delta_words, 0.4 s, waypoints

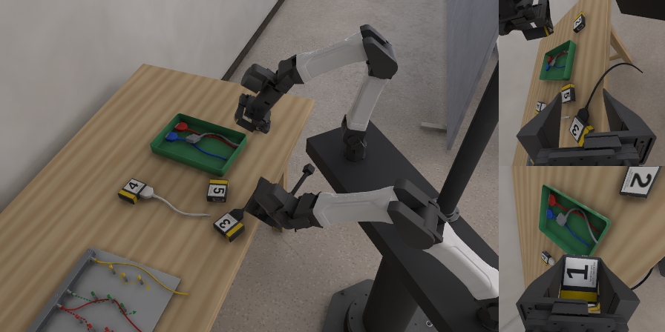R -52 927 1068, -55 83 6, 83 55 -11, 61. L 25 965 811, -33 55 77, 77 62 -12, 75. Camera 1096, -3 73 68, 100 4 0

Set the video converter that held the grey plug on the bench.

R left 69 down 36 away 121 tipaway 15 cw 10 tipright 13 close 10 L up 1 tipaway 0
